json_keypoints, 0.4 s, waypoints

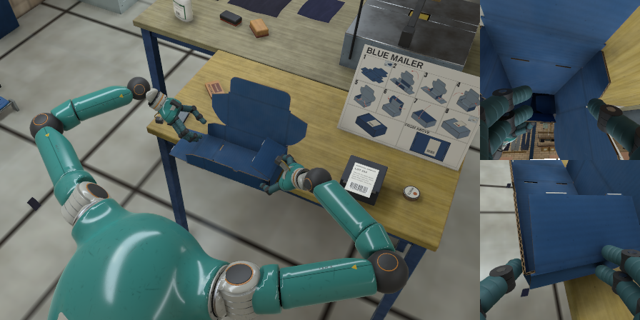R 524 -90 864, 28 71 -65, 95 -13 27, 78, tips 0 -47 145, 12 51 145, -12 45 146. L 554 205 886, 26 -74 -62, 94 33 1, 58, tips 0 38 145, 12 -37 147, -12 -37 147. Base. Camera -269 -467 1976, 55 34 -77, 52 -86 -1
{"right": {"points": [490.0, -174.8, 941.8, 477.1, -83.3, 851.0, 570.3, -96.0, 877.6], "thumb": [0.0, -46.8, 145.5], "index": [11.5, 50.8, 145.1], "middle": [-11.5, 45.2, 146.1]}, "left": {"points": [522.8, 294.3, 960.4, 591.0, 217.9, 886.7, 517.4, 192.4, 886.2], "thumb": [0.0, 38.1, 145.4], "index": [11.5, -37.1, 146.7], "middle": [-11.5, -36.6, 146.5]}, "base": [0.0, 0.0, 0.000]}

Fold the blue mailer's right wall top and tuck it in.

{"right": {"points": [492.4, -172.1, 931.5, 476.8, -83.4, 839.3, 567.8, -95.4, 860.4], "thumb": [0.0, -46.5, 145.5], "index": [11.5, 46.9, 146.6], "middle": [-11.5, 43.1, 146.4]}, "left": {"points": [527.0, 206.2, 976.1, 585.7, 131.5, 899.2, 544.8, 109.8, 903.0], "thumb": [0.0, 20.7, 145.5], "index": [11.5, -20.0, 146.8], "middle": [-11.5, -19.6, 146.7]}, "base": [0.1, 0.0, 0.000]}
